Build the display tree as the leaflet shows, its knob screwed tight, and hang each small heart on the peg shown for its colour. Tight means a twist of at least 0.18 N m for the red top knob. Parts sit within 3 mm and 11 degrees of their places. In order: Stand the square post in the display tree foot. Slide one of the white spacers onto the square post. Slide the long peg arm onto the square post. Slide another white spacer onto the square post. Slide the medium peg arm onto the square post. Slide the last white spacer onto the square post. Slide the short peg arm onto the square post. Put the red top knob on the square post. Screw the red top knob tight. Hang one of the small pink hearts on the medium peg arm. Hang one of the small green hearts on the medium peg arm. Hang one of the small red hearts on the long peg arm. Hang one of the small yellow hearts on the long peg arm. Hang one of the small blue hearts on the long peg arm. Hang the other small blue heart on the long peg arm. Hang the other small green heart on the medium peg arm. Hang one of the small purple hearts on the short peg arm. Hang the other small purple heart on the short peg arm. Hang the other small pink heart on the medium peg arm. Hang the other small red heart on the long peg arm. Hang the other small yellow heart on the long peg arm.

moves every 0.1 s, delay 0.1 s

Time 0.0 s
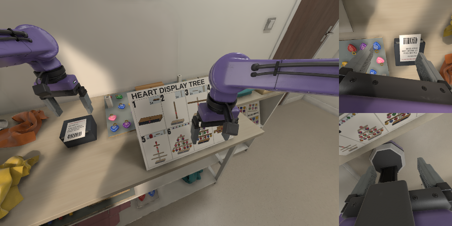C541 R535588316500600500599500514094e598520263 L418580339500600500401500486094e431515256 E492541

hold
R500498500 L500498500
R500495500e500495500 L500495500e500495500
R500489500e500489500 L500489500e500489500
R500482500e500481500 L500482500e500481500
R500476500e500476500 L500476500e500476500
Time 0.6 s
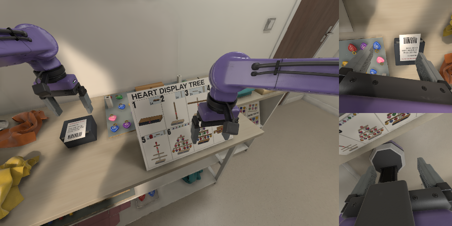C541 R535588316500600500599500514094e598519263 L418580339500600500401500486094e431514256 E492541

R500471500e500473499 L500470500e500473500
R500467500e499472498 L500467500e500472499
R500469500e500472498 L500469500e500473499
R500471500e500473499 L500471499e500473499
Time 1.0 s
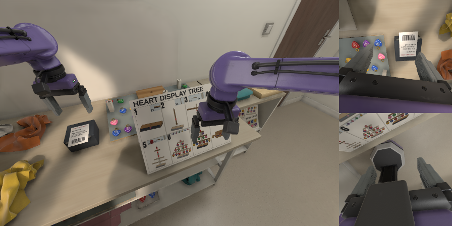C541 R535587316500600500599500514094e598518262 L418578339500600500401500486094e431514256 E492541

R500473499e500473500 L500473500e500473500
R500473500e500473500 L500473500e500473500
R500473500e500473500 L500474500e500473500
R500473500e500473500 L500473500e500473500
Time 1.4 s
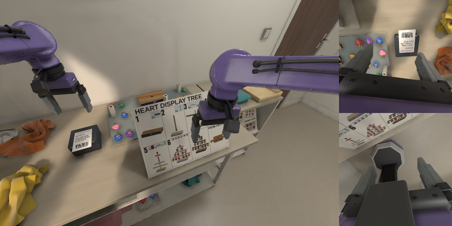C541 R535587316500600500599500514094e598518262 L418578339500600500401500486094e431514256 E492541

R500472500e500473500 L500472500e500473500
R500473499e500473500 L500473500e500473500
R500473500e500473500 L500473500e500473500
R500473500e500473500 L500473500e500473500
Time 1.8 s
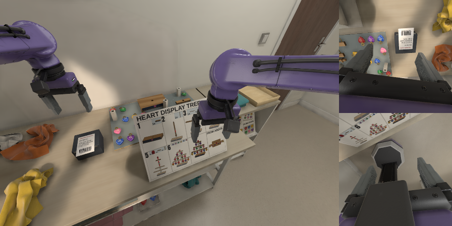C541 R535587316500600500599500514094e598518262 L418578339500600500401500486094e431514256 E492541

R500473500e500473500 L500472500e500473500
R500473500e500473500 L500473500e500473500
R500474499e500473500 L500474500e500473500
R500474500e500473500 L500474499e500473500
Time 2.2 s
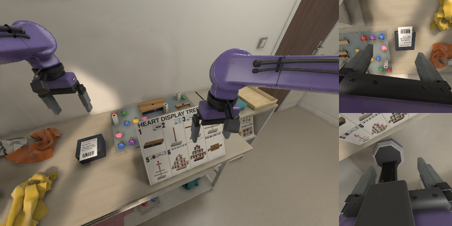C541 R535587316500600500599500514094e598518262 L418578339500600500401500486094e431514256 E492541

R500473500e500473500 L500473499e500473500
R500473500e500473500 L500473500e500473500
R500473500e500473500 L500473500e500473500
R500476500e501474501 L500476500e500473500
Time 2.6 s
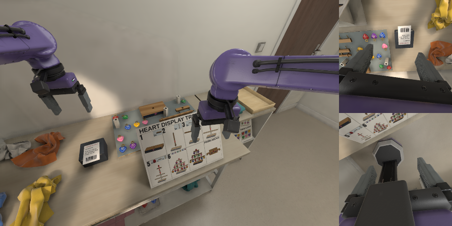C541 R535587316500600500599500514094e598518262 L418578339500600500401500486094e431514256 E492541

R500481500e501475503 L500481500e500474501
R500487500e501482502 L500487500e500481501
R500493500 L500493500
hold
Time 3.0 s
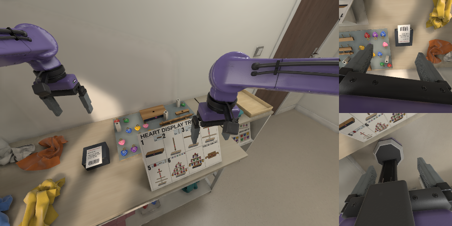C541 R535589316500600500599500514094e598520263 L418580339500600500401500486094e431515256 E492541

hold
E497502
E479516
E449538
E414564
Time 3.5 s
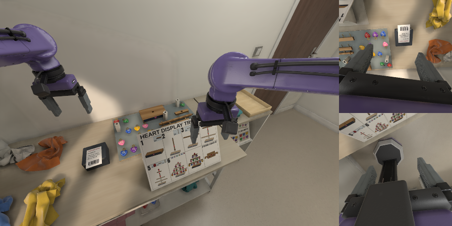C543 R532588317500600500598500517094e597519266 L415579336500600500402500483094e430515254 E490542

E389582
E381588
E394579
E426555
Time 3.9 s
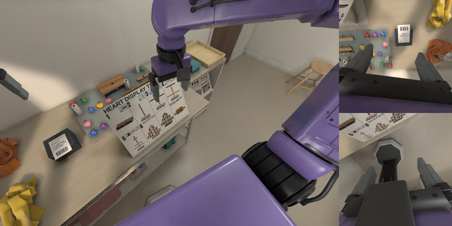C561 R492581325500600500582500557094e573513305 L378573294500600500417500444094e425508225 E466560

hold
hold
hold
hold
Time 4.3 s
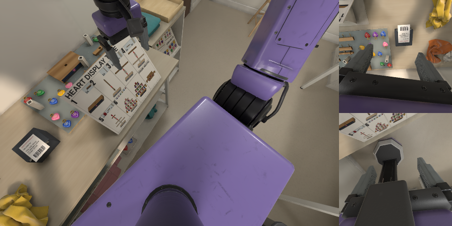C569 R474578324500600500570500571094e557510320 L368570271500600500430500429094e428506213 E454569

hold
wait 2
B500500496
B501500488
B503500475
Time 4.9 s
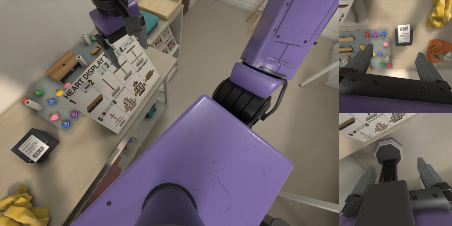C569 R474578324500600500570500572094e557510320 L368570271500600500430500429094e428506213 E454569

R501500501 L501500502 B504500463
B505500452
B506500442
R502500500 B508500434
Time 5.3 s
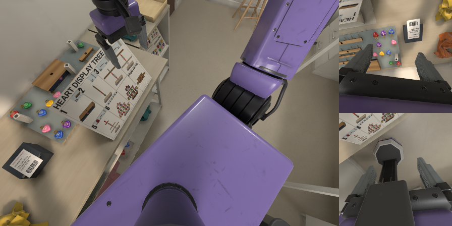C569 R474578324500600500570500572094e557510320 L368570271500600500430500429094e428506213 E454569

L501499501 B508499426
R501500500 B508499421
B509499417
B509499416
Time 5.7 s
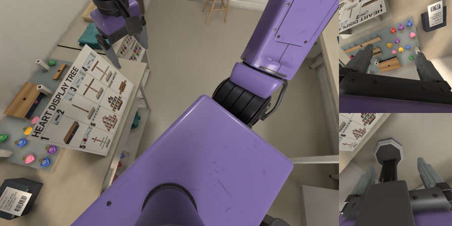C569 R474578324500600500570500572094e557510320 L368570271500600500430500429094e428506213 E454569

B509499415
L500500500 B509499417
B509499421
B508499426
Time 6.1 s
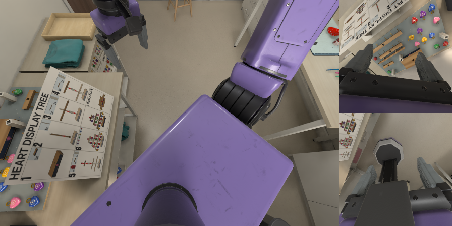C569 R474579324500600500570500572094e557510320 L368570271500600500430500429094e428506213 E454569

B507499432
B506500441
B505500451
L500500498 B504500461
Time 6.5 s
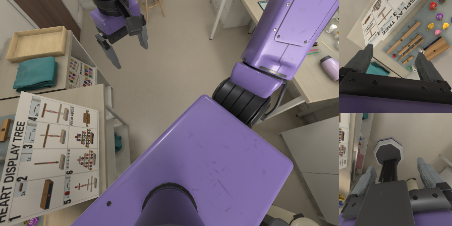C569 R474579324500600500570501572094e557510320 L368570271500600500430500429094e427506213 E454569

B503500472
R499499499 L499500498 B502500485
R498499499 L499500497 B504500496
B514500501
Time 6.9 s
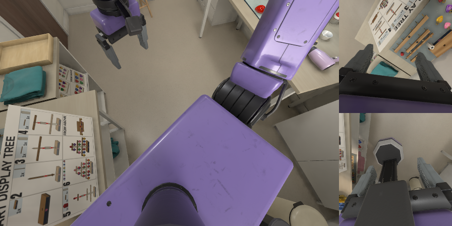C569 R474578324500600500570501572094e556510320 L368570271500600500430500429094e427506213 E454569

B528500503
B542500505
B553500506
R496503505 B562500507
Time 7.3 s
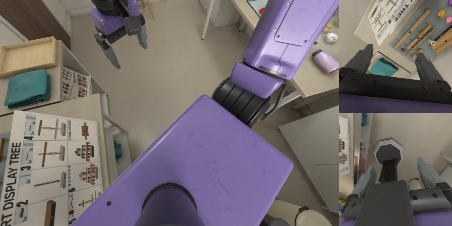C569 R473578324500600500570500572094e556510321 L367570271500600500430500429094e427505213 E454569

B565501507
B564501507
B558500505
B549500503
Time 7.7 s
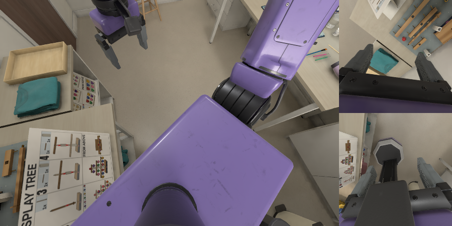C569 R474579323500600500570500572094e557510320 L368570271500600500430500429094e428505212 E454569

B536500504
B522500503
hold
L504497496
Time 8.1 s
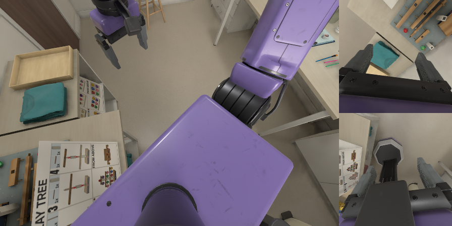C569 R474579323500600499570500572094e558510319 L368571270500600500430500429094e429505212 E454569

hold
hold
hold
hold
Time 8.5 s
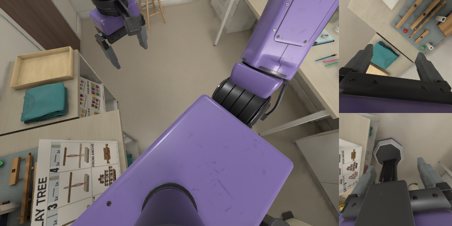C569 R474578324500600500570500572094e556510320 L368570271500600500430500429094e427505213 E454569

hold
hold
hold
hold
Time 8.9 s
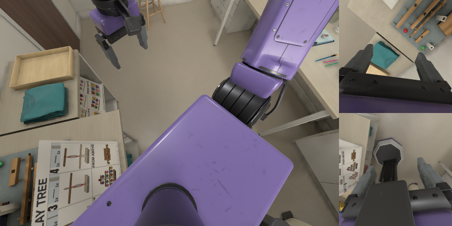C569 R474578324500600500570500572094e556510320 L368570271500600500430500429094e427505213 E454569

hold
hold
hold
E511499
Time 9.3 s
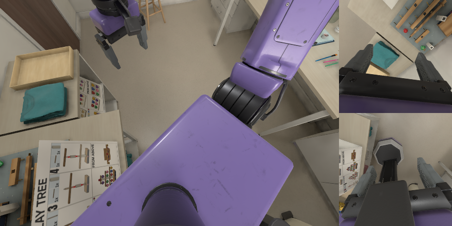C569 R474578324500600500570500572094e557510320 L368570271500600500430500429094e428505213 E454569

E532495
E561490
E592485
E620480
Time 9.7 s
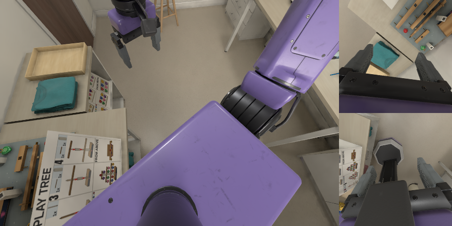C567 R491579327500600500582500557094e572510308 L377570295500600500418500443094e425506227 E465567

E645476
E663473
E674471
E676471
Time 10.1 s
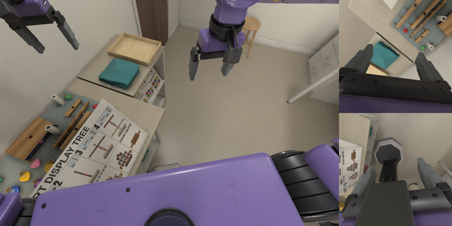C561 R548581314500600500600500499094e603512252 L437572355500600500400500502094e436508271 E501561

E672471
E660473
E641476
E616481
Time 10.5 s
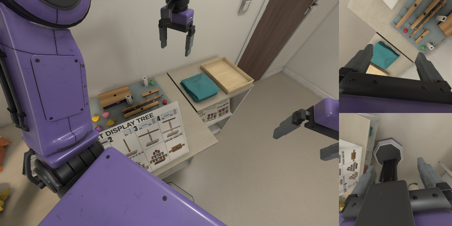C555 R590583265500600500577500436094e593515182 L529575367500600500423500564094e476510302 E540554

E586486
E553491
hold
hold
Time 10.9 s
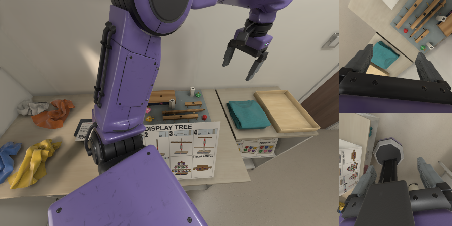C552 R597584238500600500555500416094e576516157 L568576353500600500445500584094e498511306 E557552

hold
hold
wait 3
L497503504498498500500
L490513515493491499500
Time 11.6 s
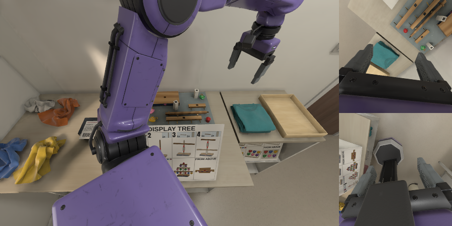C552 R597584237500600500554500416094e575516157 L569576352500600500446500584094e499511307 E557552

L477529532486480499500
L461549551478467499500e494521547
L441569565472456500500e491531559
L421587571468447502500e485542566
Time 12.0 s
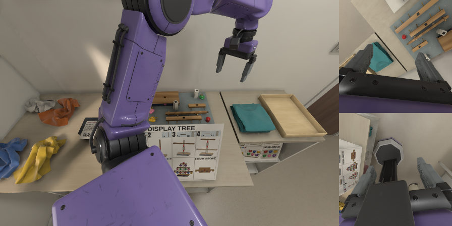C552 R597584237500600501554501416094e575516157 L559589366504598479423517561094e498517320 E557552

L403599567467441505500e477550568
L389602557469439508500e471555563
L383597542473442510500e468555553
L387585527479449511500e468550541
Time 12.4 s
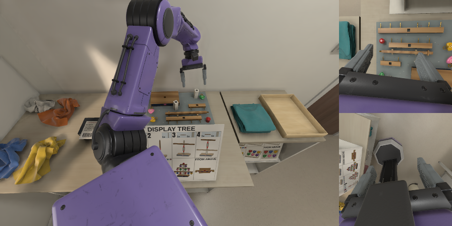C552 R597584236500600500554500416094e575516156 L525622386522585453402520491094e489535341 E557551

L404566515484460511500e472540528
L432543506490472509500e479527518
L462522502e490514508
hold
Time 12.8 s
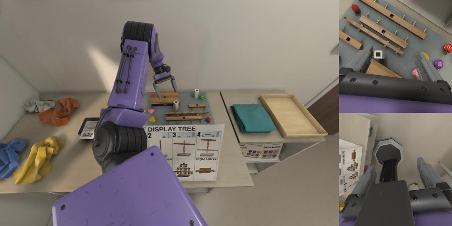C552 R597584236500600500554500416094e575516156 L498640390532580450412506453094e481546349 E557551

hold
hold
L501500500500500500500
L500500500
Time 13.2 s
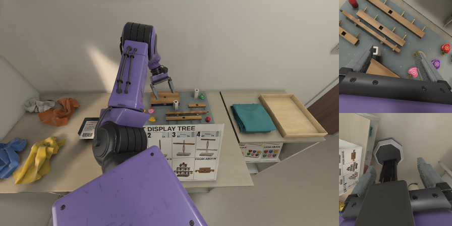C552 R597584237500600500554500416094e575516157 L497640390532581451412505452094e481546350 E557552

L502502499501497505460
L507505498502490517460
L515509496504483529460
L524513494506478536467
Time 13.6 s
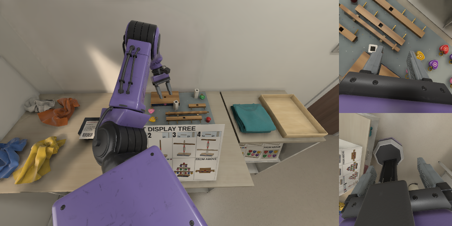C552 R597584236500600500554500416094e575516156 L500642389524586454417494444036e488544347 E557552

L531516492509476538500
L535518491511475537500
L537519491514474536500
L537520491517474534500
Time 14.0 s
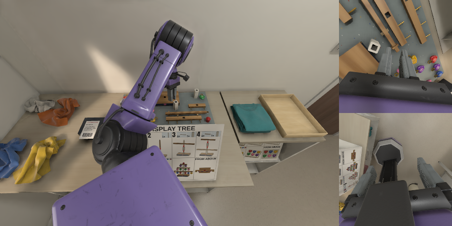C552 R597584237500600500554500416094e575516157 L510648387496595468445471422020e511545338 E557552

L537520491520474532500
L536521491522474531500
L534522492525474529500
L528524494527474527500e541548461
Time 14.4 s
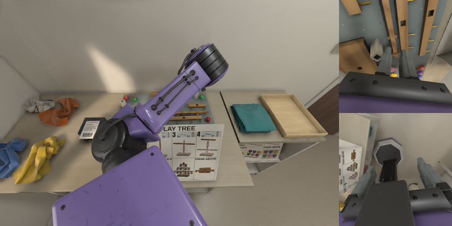C552 R597584237500600500554500416094e575516157 L522654384467593485482478404020e531556324 E557552

L521522497526478523500e530545467
L512515498517486515500e517532479
L505507499509494507500e508516490
hold
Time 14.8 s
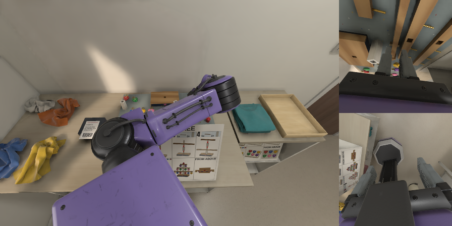C552 R597584237500600500554500416094e574516157 L527660383450586498504499400020e538568316 E557552

hold
hold
L495511500
L491522500
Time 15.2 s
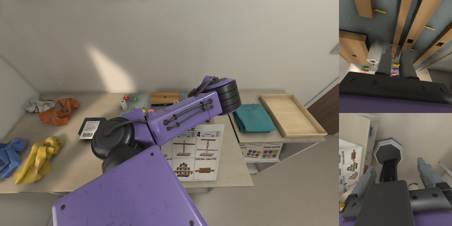C552 R597584237500600500554500416094e575516157 L527661383450587498504500400020e539568315 E557552

L488530500
L490529501
L492525500
L494519500
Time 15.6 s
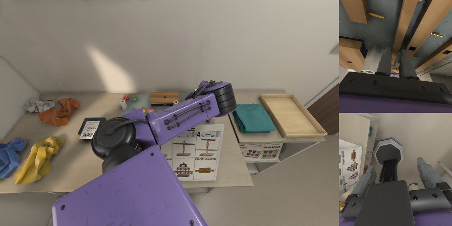C552 R597584236500600500554500416094e575516156 L524671383450586498504500400020e538574317 E557552

L497512499
hold
hold
hold
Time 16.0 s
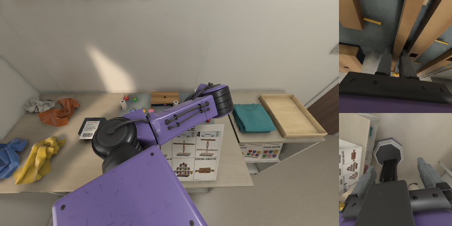C552 R597584237500600500554500416094e575516157 L523674383450587498504500400020e538576318 E557552

L500500500500499500479
hold
hold
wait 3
L499488500500500495500
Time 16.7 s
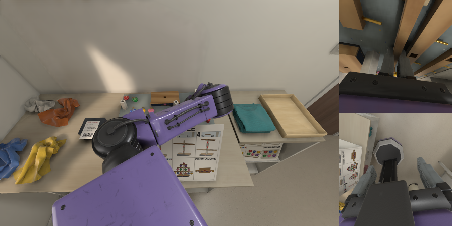C552 R597584237500600500554500416094e575516157 L523674383450587498505500400013e537576318 E557552

L498475499500500489500
L494464499501500479500e496445496
L489460499501500471500e485432503
L483460502501500466500
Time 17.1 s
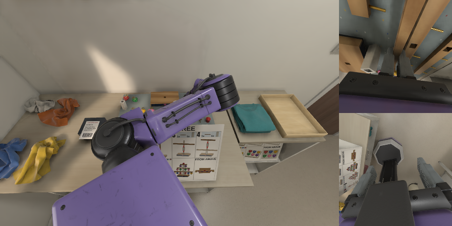C552 R597584237500600500554500416094e574516157 L521664383468595499504500400013e536561317 E557552

L478461508502500464500
L475464515502500463500
L473466521501500463500
L472467527501500462500
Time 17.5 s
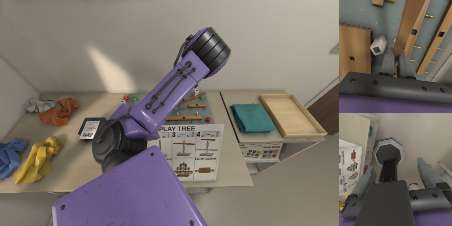C552 R597584237500600500554500416094e575516157 L514652387509600501505500400013e517537328 E557552

L472468533501500462500
L472471539502500462500e402496538
L472474545502500463500e407514534
L473478549502500463500e412531531
